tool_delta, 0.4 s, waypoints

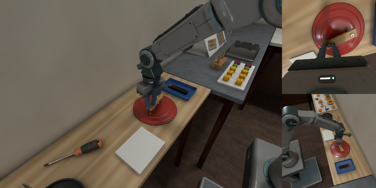R 32 444 479, 0 100 1, 83 0 55, 21. Base. Camera 507, -1 63 78, 100 2 0

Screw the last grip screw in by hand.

R500500499500500563480 B500500500
